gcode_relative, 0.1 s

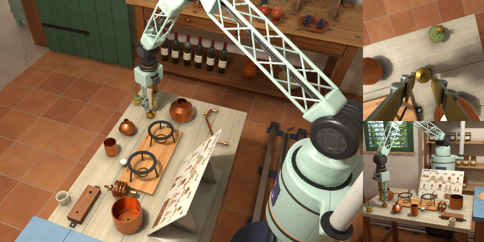R 820 -353 82, 0 0 -100, -41 -91 0, 44. Camera 281 789 1195, 22 -68 -70, -94 -33 3

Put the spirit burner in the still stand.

G91 G1 X0.7 Y0.4 Z-5.9
